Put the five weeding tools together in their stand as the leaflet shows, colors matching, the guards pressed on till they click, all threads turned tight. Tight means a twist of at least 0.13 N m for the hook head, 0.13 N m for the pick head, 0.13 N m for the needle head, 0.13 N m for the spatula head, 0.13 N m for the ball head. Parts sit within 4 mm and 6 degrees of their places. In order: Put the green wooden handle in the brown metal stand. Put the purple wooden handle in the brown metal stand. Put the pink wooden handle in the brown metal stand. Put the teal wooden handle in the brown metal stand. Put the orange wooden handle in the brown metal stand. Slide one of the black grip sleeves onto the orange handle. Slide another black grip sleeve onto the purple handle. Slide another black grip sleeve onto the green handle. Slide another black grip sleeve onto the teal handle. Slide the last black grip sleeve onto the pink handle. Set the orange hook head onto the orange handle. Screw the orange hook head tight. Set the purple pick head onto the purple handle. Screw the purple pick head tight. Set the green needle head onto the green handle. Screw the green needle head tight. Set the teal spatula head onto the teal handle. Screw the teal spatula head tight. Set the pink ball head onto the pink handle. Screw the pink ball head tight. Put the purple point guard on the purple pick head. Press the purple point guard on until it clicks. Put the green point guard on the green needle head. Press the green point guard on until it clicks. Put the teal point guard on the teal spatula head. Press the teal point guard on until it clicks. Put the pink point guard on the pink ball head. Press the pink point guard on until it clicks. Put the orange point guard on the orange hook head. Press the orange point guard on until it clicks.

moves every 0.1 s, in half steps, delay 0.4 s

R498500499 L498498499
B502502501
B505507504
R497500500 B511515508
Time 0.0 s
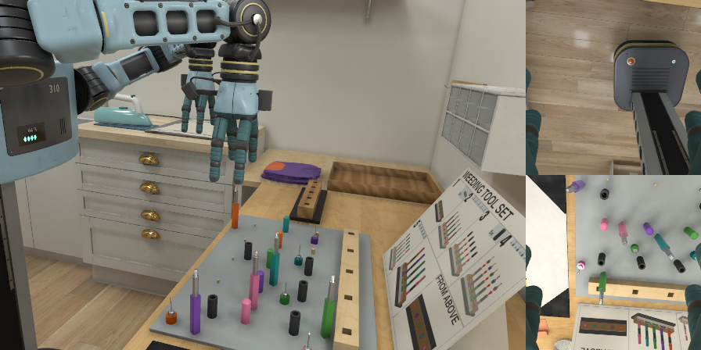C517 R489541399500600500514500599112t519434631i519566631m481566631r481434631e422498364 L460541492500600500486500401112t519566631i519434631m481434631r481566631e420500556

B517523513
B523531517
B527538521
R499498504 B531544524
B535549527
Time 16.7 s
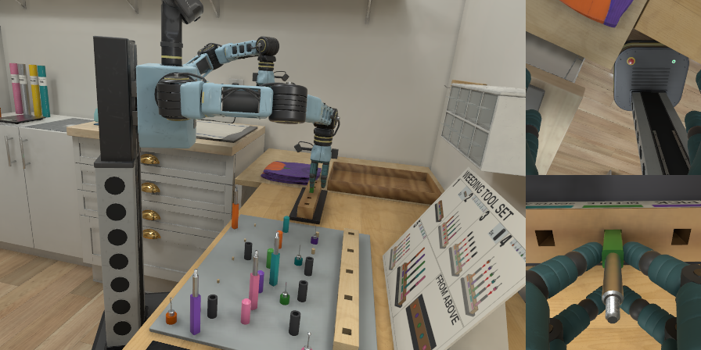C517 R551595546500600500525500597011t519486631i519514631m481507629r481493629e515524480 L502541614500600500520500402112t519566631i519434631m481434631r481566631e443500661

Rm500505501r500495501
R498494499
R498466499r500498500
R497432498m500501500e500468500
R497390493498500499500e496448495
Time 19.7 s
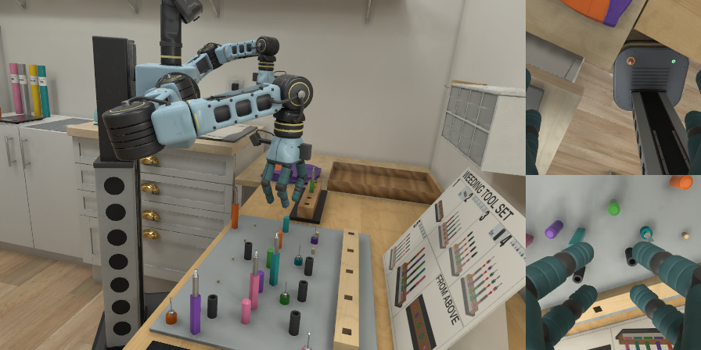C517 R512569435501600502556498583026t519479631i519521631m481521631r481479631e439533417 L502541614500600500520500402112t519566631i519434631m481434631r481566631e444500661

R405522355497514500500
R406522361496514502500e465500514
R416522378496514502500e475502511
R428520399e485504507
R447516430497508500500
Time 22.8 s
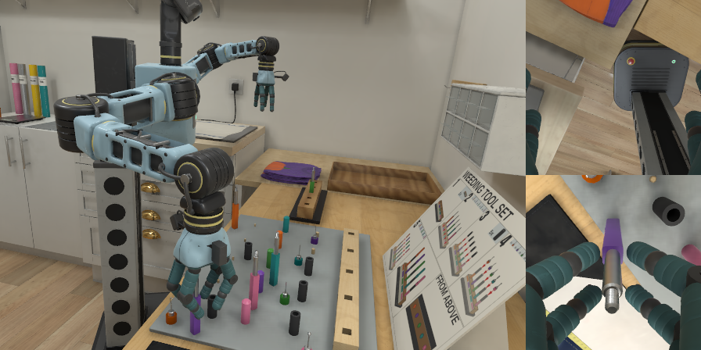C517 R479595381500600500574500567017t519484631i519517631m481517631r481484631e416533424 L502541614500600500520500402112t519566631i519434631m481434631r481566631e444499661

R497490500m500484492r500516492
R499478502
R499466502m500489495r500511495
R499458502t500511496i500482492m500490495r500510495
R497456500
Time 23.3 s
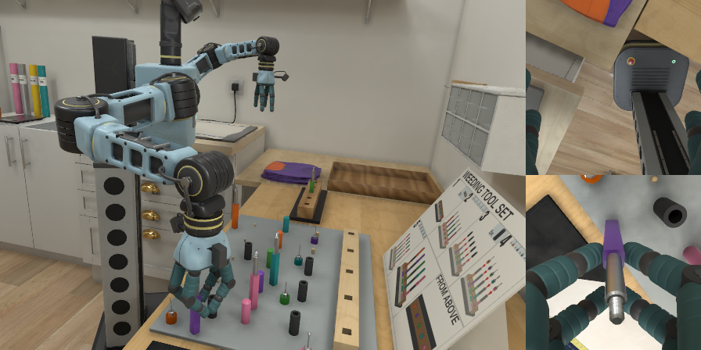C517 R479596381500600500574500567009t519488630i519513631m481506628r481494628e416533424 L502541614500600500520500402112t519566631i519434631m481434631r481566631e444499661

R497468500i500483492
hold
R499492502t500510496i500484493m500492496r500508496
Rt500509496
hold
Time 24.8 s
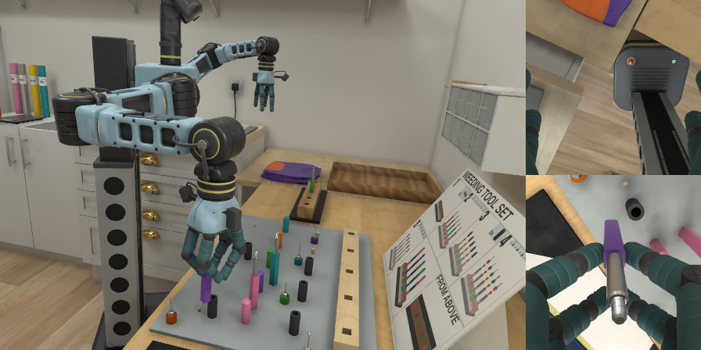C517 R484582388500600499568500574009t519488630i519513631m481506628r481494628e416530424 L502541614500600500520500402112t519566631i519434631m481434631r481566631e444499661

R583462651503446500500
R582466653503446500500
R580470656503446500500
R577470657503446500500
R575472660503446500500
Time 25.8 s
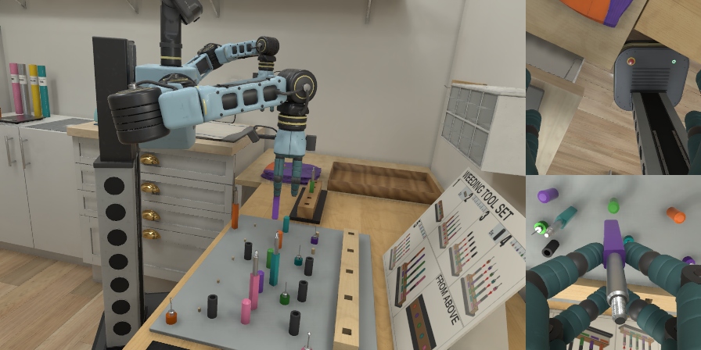C517 R517565444500600499506501600009t519488630i519513631m481506628r481494628e445526417 L502541614500600500520500402112t519566631i519434631m481434631r481566631e444500661

R557480667503444500500e645472575
R554482667501444498500
R552484668501446498500
R549490668501446498500
R546494669503446500500
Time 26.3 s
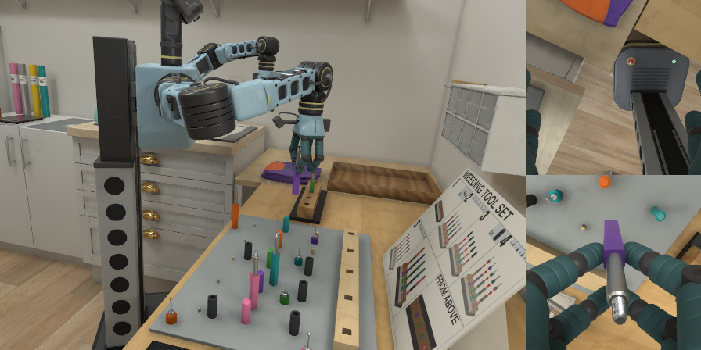C517 R530561476500600499470500595009t519488630i519513631m481506628r481494628e473523422 L503541614500600500520500402112t519566631i519434631m481434631r481566631e444500661

R543496669503444500500
R540496670504444498500
R536496672502446497500e570484649
R535496671502446497500e555484653
R532500671502446497500e542488661
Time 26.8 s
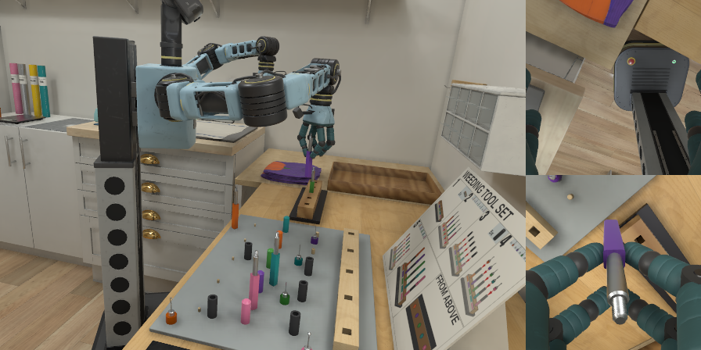C517 R540559508499600499438500578009t519488630i519513631m481506628r481494628e499519442 L502541614500600500520500402112t519566631i519434631m481434631r481566631e444500661

R528514666502448497500e528498663
R524536655502450497500e513510653
R520574630502458497500e504526631
R512606603502466497500t500509497i500483492
R510618571502476497500
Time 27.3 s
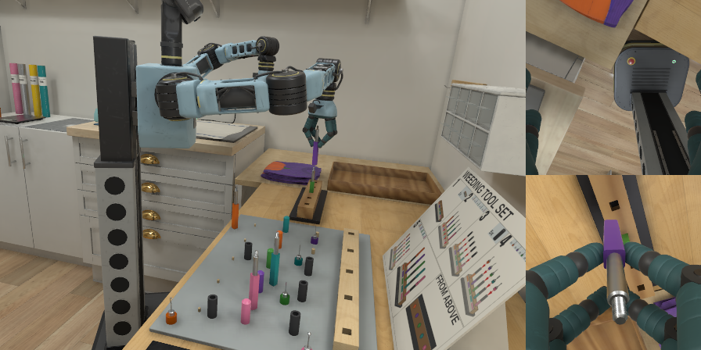C517 R547558541499600499414499551009t519488630i519513631m481506628r481494628e513516470 L502541614500600500520500402112t519566631i519434631m481434631r481566631e444500661

R505608548502484497500
R503580527
R501550513
R499526504t500508497i500485493m500493497r500507497
R499510502501498498500
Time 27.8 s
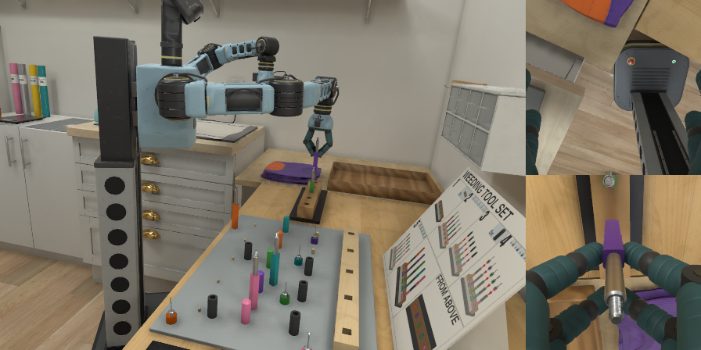C517 R551574563499600499404499528009t519488630i519513631m481506628r481494628e514521495 L502541615500600500520500402112t519566631i519434631m481434631r481566631e443500661

hold
Ri500485494
hold
hold
hold
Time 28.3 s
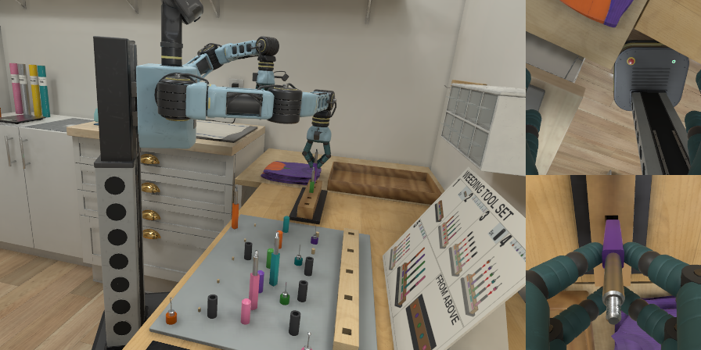C517 R551583566500600500403500525009t519488630i519512631m481506628r481494628e513526499 L502541614500600500520500402112t519566631i519434631m481434631r481566631e443500661

hold
R499500494
Ri500486494m500494497r500506497
R499500494
R499498494
R498498496
hold
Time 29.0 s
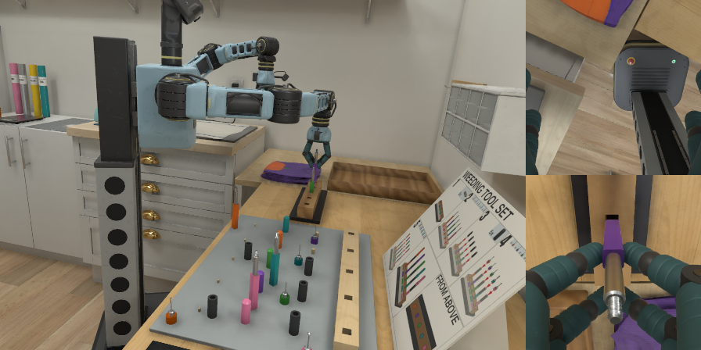C517 R551583566500600500403500525009t519488630i519512631m481506628r481494628e513526499 L502541614500600500520500402112t519566631i519434631m481434631r481566631e443500661

hold
R497506498
R497514498
R497518498
R498518499
R498516499
R498516499
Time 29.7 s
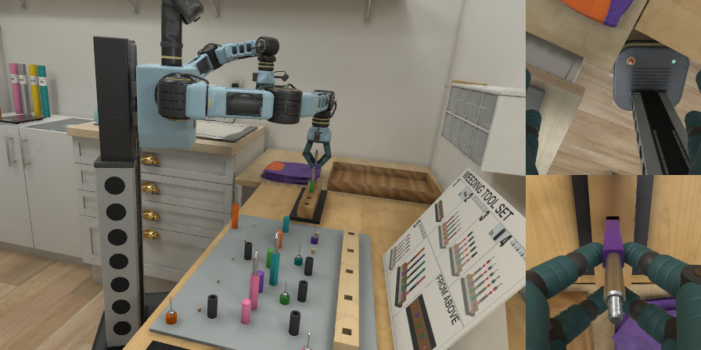C517 R551583566500600500403500525009t519488630i519513631m481506628r481494628e514527499 L502541614500600500520500402112t519566631i519434631m481434631r481566631e443500661

hold
hold
hold
R498500496
hold
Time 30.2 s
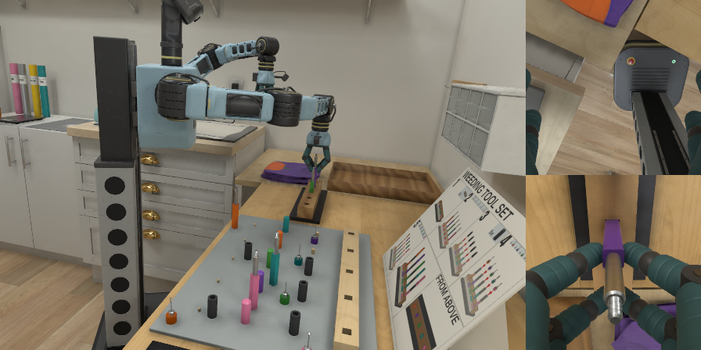C517 R551587566500600500403500524009t519488630i519513631m481506628r481494628e513528499 L502541614500600500520500402112t519566631i519434631m481434631r481566631e443500661

hold
R500508497
R500518497
R498530499
R498536499
R498534499
R500526497t500506498i500489496m500496498r500504498
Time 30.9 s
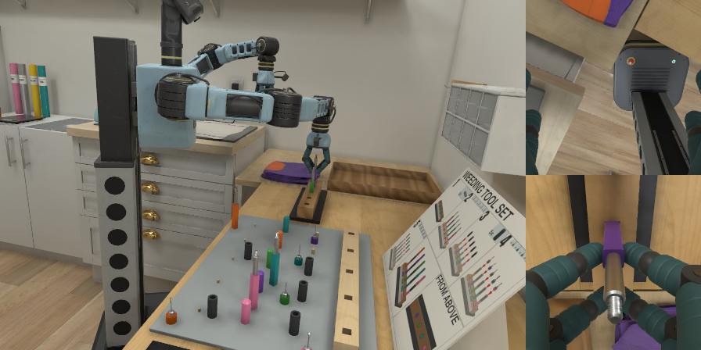C517 R551588566500600500403500525009t519488630i519513631m481506628r481494628e513529499 L502541614500600500520500402112t519566631i519434631m481434631r481566631e443500661

Rt500502499i500496498m500499499r500501499
Rt500499500i500501500m500501500r500499500
Rt500497500i500503500m500503500r500497500
Rt500495500i500505500m500505500r500495500
Rt500493500i500507500m500510502r500490502
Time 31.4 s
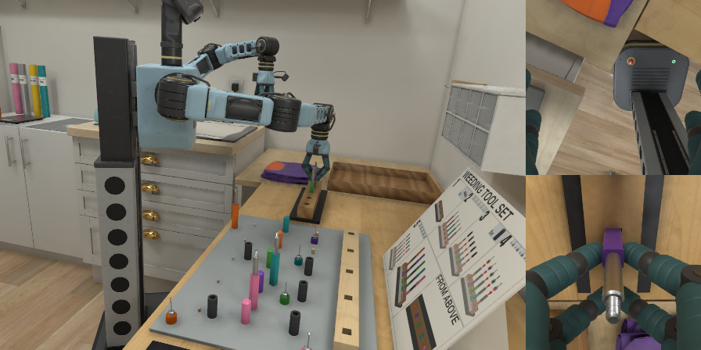C517 R552594566500600500403500525009t519487631i519513631m481506628r481494628e513532500 L502541614500600500520500402112t519566631i519434631m481434631r481566631e443500661

Rt500495500m500510502r500490502
Ri500503500m500508502r500492502
Rm500505501r500495501
R498494499r500497501
R498468499
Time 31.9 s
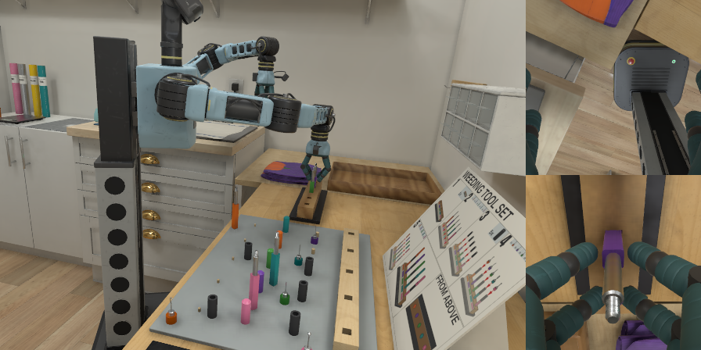C517 R552595566500600500403500525022t519480631i519519631m481514629r481486629e513533499 L502541614500600500520500402112t519566631i519434631m481434631r481566631e443500661

R496436495m500501500e504468495
R491402479500504500500r500499500e509450474
R484388454500506500500e510446445
R475404415500512500500e511456407
R466430379500518500500m500501500e503470369
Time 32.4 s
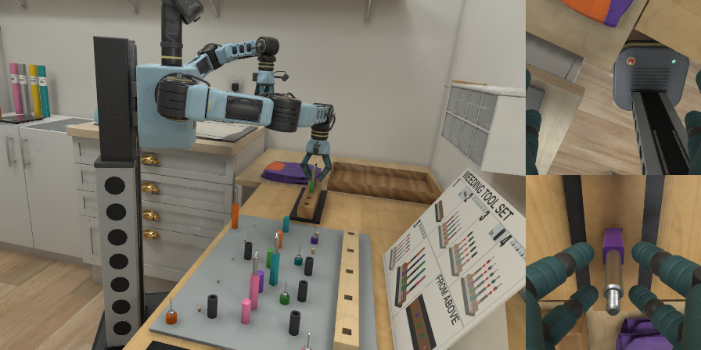C517 R552593566500600500403500525026t519479631i519521631m481520631r481480631e513532499 L502541614500600500520500402112t519566631i519434631m481434631r481566631e443500661

R459456355499522502500e493484349
R453472343499524502500e479490344
R453480340498524503500
R451484339498524503500
R451486339499524504500
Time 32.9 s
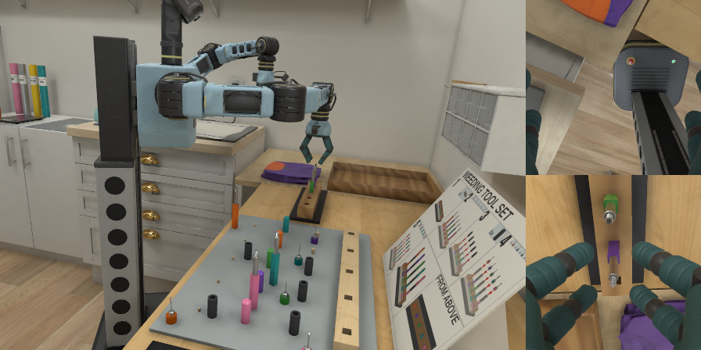C517 R548575553501600501405501531026t519479631i519521631m481521631r481479631e515523486 L502541614500600500520500402112t519566631i519434631m481434631r481566631e443499661

R451488339499524504500
R451492339498524503500
R451494339498526503500e400500376
R449494338498526503500
R448496339499524502500
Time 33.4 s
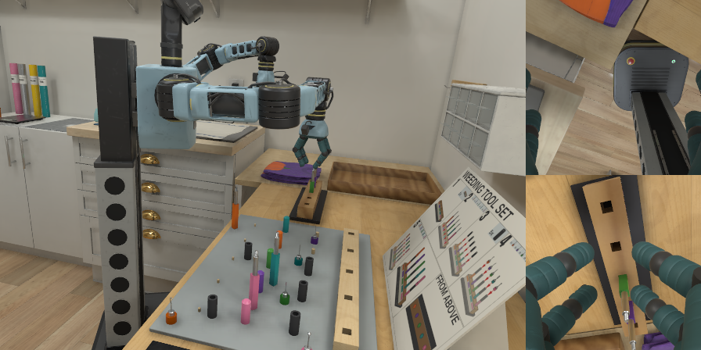C517 R539571523501600501411501546026t519479631i519521631m481521631r481479631e508522456 L502541614500600500520500402112t519566631i519434631m481434631r481566631e443500661

R448498339499524502500
R450500341499524502500
R451502339498524503500
R451504339498526503500
R451506339496524502500
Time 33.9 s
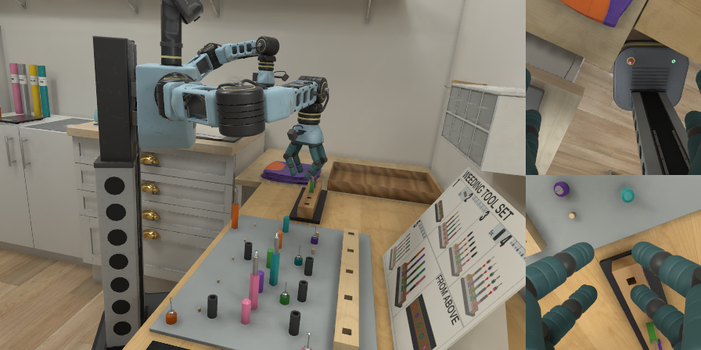C517 R530570492501600501420500559026t519479631i519521631m481521631r481479631e488523431 L502541614500600500520500402112t519566631i519434631m481434631r481566631e444500661

R450508341497526500500e368508474
R448510339497524500500e377508485
R448510339497524500500e385510499
R448512339499524502500e400506505
R448516339499526502500e413510508
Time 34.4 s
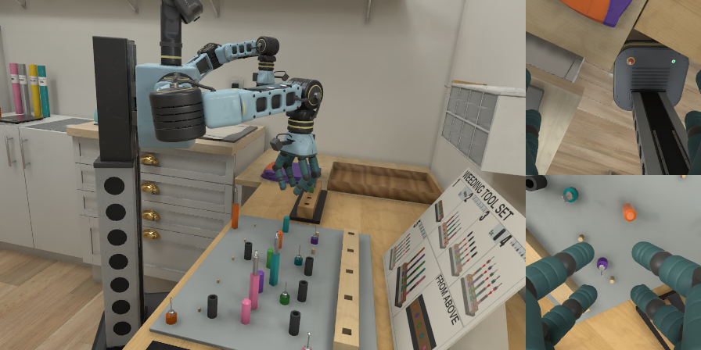C517 R522571461500600501430500572026t519479631i519521631m481521631r481479631e461524418 L502541614500600500520500402112t519566631i519434631m481434631r481566631e444500661

R450518341499524502500
R452520344497524500500
R455520364497520500500
R463518387497518500500
R473514421497512500500
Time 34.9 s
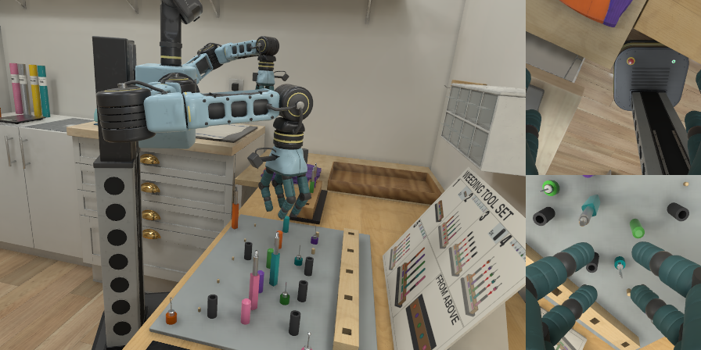C517 R512573430500600501443499582026t519479631i519521631m481521631r481479631e439526417 L502541614500600500520500402112t519566631i519434631m481434631r481566631e444500661

R482508450497508500500
R489504475
hold
hold
hold
